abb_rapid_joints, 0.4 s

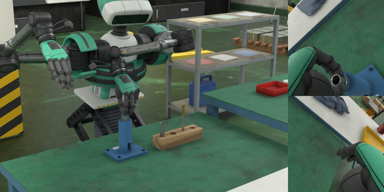R joints 94 103 -47 110 -82 86 -170, 406 -469 1102, 0 0 -100, 100 0 0, 96, tips 15 -12 123, 21 106 124, 4 106 125, -13 107 122, -28 104 102. L joints 116 -11 -92 92 68 -91 100, 404 -207 937, -2 1 -100, -100 5 2, 15, tips 15 -30 124, 24 -58 125, 6 -61 125, -10 -43 56, -22 -41 51. Torso joints 179. Camera 1819 -1198 1534, -76 58 -30, 61 79 0
T_ROB_R: MoveAbsJ [94.3,103.0,-47.5,109.6,-81.9,85.7,-170.2], vmax, fine, tool0;
T_ROB_R: g_MoveTo 96.0;
T_ROB_R: Set_thumb [15.0,-11.9,123.1];
T_ROB_R: Set_index [21.1,105.6,124.2];
T_ROB_R: Set_middle [4.0,106.2,125.3];
T_ROB_R: Set_ring [-12.5,106.7,121.6];
T_ROB_R: Set_little [-28.1,104.4,102.2];
T_ROB_L: MoveAbsJ [115.9,-10.8,-92.2,91.9,68.2,-91.3,99.7], vmax, fine, tool0;
T_ROB_L: g_MoveTo 15.1;
T_ROB_L: Set_thumb [15.0,-29.6,124.4];
T_ROB_L: Set_index [24.0,-58.0,125.3];
T_ROB_L: Set_middle [6.1,-61.2,125.2];
T_ROB_L: Set_ring [-10.2,-43.2,55.7];
T_ROB_L: Set_little [-21.8,-41.5,51.1];
Set_torso [179.2];

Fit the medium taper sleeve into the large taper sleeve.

T_ROB_L: MoveAbsJ [115.9,-10.8,-92.2,91.9,68.3,-91.4,99.6], vmax, fine, tool0;
T_ROB_L: g_MoveTo 23.4;
T_ROB_L: Set_thumb [14.8,-24.0,124.6];
T_ROB_L: Set_index [24.3,-64.3,125.5];
T_ROB_L: Set_middle [6.0,-66.8,125.5];
T_ROB_L: Set_ring [-10.4,-43.5,55.4];
T_ROB_L: Set_little [-21.4,-41.5,51.1];
